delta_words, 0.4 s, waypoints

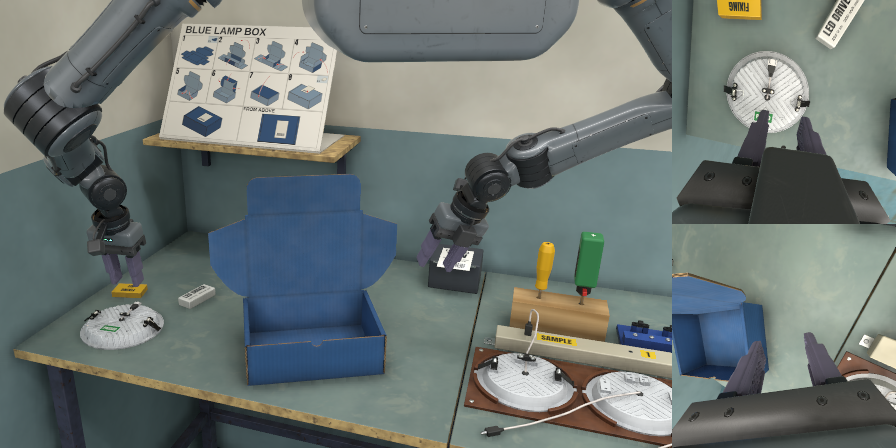R 203 505 1113, -35 90 25, 92 29 24, 50. L -422 557 1133, 4 98 18, 98 0 -22, 38. Base. Camera 687, 0 36 93, 100 -1 0

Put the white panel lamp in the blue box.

R right 0 L left 26 down 59 away 33 tipaway 1 B500500500
